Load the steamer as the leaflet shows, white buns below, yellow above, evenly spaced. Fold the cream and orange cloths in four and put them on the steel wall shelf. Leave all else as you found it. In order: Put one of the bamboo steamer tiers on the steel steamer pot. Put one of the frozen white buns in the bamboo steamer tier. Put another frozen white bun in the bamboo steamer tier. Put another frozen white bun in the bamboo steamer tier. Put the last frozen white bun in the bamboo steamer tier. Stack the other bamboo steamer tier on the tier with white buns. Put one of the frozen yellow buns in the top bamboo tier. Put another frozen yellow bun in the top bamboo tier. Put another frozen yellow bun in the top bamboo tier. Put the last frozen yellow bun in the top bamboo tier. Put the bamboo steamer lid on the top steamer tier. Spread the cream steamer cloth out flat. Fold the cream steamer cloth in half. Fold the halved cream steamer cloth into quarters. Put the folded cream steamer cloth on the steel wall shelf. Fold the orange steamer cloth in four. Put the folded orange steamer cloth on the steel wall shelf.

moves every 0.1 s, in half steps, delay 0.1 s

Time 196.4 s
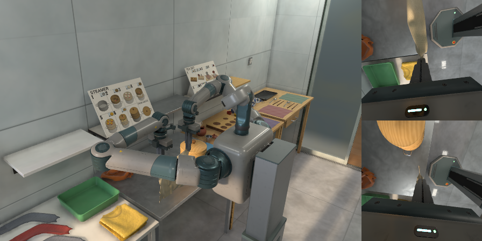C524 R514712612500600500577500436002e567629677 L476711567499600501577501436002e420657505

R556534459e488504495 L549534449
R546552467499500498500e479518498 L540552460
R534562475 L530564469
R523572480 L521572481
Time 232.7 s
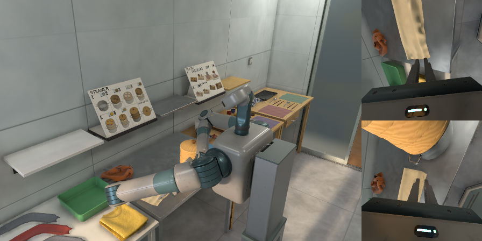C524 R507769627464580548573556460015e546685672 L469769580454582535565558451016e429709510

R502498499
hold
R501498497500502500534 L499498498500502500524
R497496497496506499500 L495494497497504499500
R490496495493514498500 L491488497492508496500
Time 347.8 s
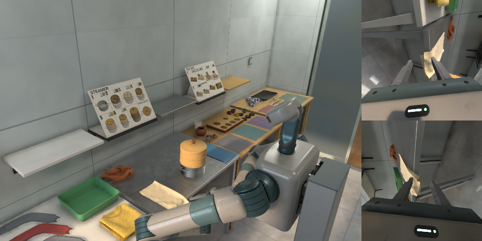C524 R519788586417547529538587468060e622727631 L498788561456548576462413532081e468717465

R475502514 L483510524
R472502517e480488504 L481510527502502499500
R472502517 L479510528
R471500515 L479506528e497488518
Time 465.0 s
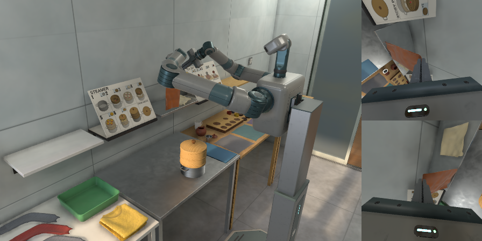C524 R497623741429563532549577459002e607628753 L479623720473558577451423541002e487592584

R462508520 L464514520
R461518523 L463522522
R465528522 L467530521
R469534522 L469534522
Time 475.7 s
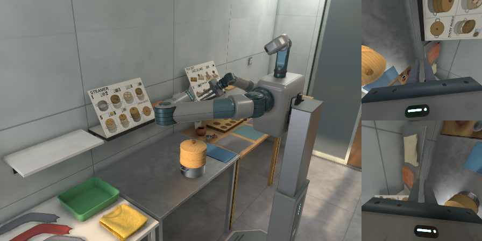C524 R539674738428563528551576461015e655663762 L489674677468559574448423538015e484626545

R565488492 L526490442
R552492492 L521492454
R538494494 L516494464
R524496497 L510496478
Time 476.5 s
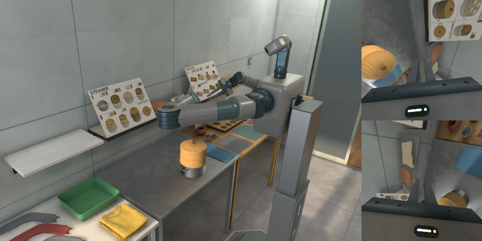C524 R551672737428563528552576461015e664661763 L493672665468559574448424538015e487626535

R502498499502500499540 L504498499498500501540
R503498497500500500540 L504498499500500500540
R504498499500500500539 L504498499500500500539
hold
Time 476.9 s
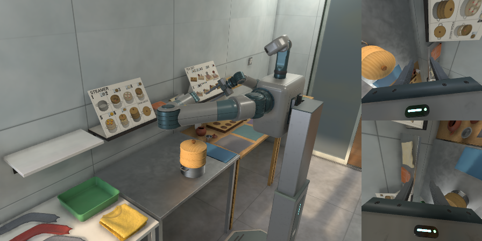C524 R551672737428563528552576461057e664661763 L493672665468559574448424539060e487626535

R502498499
hold
hold
hold
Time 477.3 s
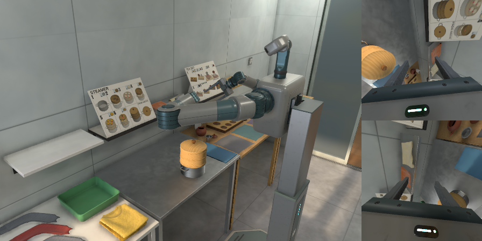C524 R551672737428563528552576461090e664661763 L493672665468560574448424539090e487626535

hold
hold
hold
hold
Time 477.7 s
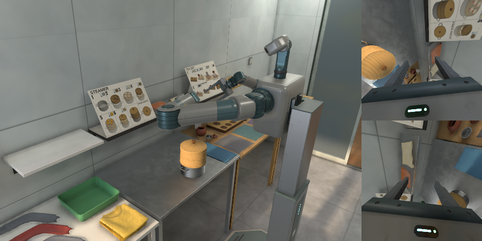C524 R551672737428563528552576461090e664661763 L493672665468560574448424539090e487625535

hold
hold
hold
hold
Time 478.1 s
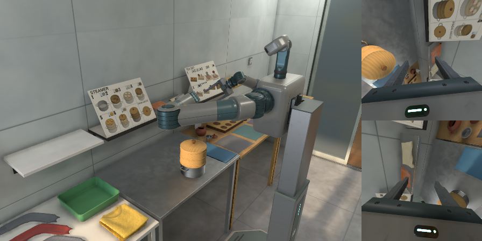C524 R551672737428563528552576462090e664661763 L493672665468560574448424539090e487625535

done
